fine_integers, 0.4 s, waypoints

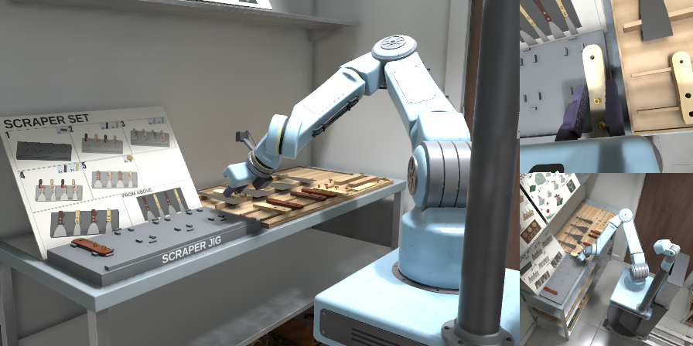R 548 -4 85, 71 1 -70, 0 -100 -1, 23. Base. Camera -248 843 363, 64 -74 -20, -76 -65 0
54840,-394,8500,-28876,0,-12059,2335,0,0,0

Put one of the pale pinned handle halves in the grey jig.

57975,15772,8375,-28805,-27,-12540,0,5,1,-1
